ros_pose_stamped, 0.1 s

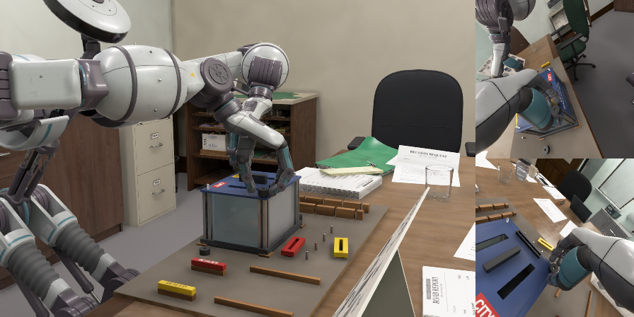R 725 -114 916, -1 -2 -100, 95 31 -1, 27, tips 21 34 153, 34 81 154, 9 82 155. L 588 78 916, -1 1 -100, -11 99 1, 27, tips 22 -34 154, 34 -82 154, 9 -81 155. Base. Camera 1177 -1154 1223, -43 88 -21, 90 44 -1
right_pose: {position: {x: 0.7246, y: -0.1143, z: 0.9163}, orientation: {x: 0.586, y: 0.810, z: -0.009, w: 0.003}}
right_gripper: {position: 0.0274}
right_thumb: {thumb_x: 0.0211, thumb_y: 0.0338, thumb_z: 0.1531}
right_index: {index_x: 0.0340, index_y: 0.0814, index_z: 0.1544}
right_middle: {middle_x: 0.0093, middle_y: 0.0817, middle_z: 0.1547}
left_pose: {position: {x: 0.5880, y: 0.0779, z: 0.9157}, orientation: {x: 0.056, y: -0.998, z: -0.005, w: 0.003}}
left_gripper: {position: 0.0271}
left_thumb: {thumb_x: 0.0217, thumb_y: -0.0342, thumb_z: 0.1536}
left_index: {index_x: 0.0343, index_y: -0.0818, index_z: 0.1543}
left_middle: {middle_x: 0.0093, middle_y: -0.0815, middle_z: 0.1547}
base: {forward: 0.0000, left: 0.0000, turn_left: 0.000}

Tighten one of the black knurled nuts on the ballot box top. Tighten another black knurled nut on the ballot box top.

right_pose: {position: {x: 0.7247, y: -0.1149, z: 0.9163}, orientation: {x: 0.452, y: 0.892, z: -0.002, w: 0.000}}
right_gripper: {position: 0.0278}
right_thumb: {thumb_x: 0.0211, thumb_y: 0.0334, thumb_z: 0.1536}
right_index: {index_x: 0.0341, index_y: 0.0810, index_z: 0.1545}
right_middle: {middle_x: 0.0093, middle_y: 0.0816, middle_z: 0.1547}
left_pose: {position: {x: 0.5872, y: 0.0777, z: 0.9167}, orientation: {x: 0.212, y: -0.977, z: 0.000, w: 0.000}}
left_thumb: {thumb_x: 0.0215, thumb_y: -0.0343, thumb_z: 0.1536}
left_middle: {middle_x: 0.0093, middle_y: -0.0816, middle_z: 0.1547}
base: {forward: -0.0001, left: 0.0001, turn_left: 0.000}
